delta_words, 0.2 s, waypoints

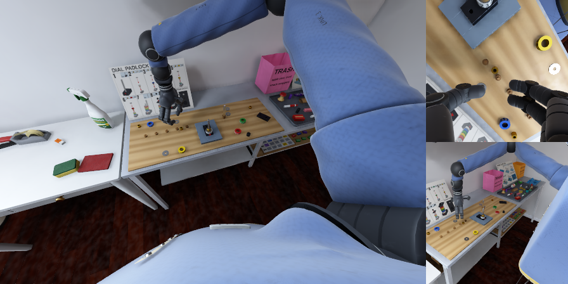R -212 543 582, 0 100 -2, -40 -1 -91, 41, tips 0 -33 159, 15 31 160, -15 31 160. Base. Camera 638, 0 79 61, 100 0 0

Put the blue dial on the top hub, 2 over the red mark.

R left 55 down 15 away 11 tipaway 1 close 1i500500500m500500500 B500500500
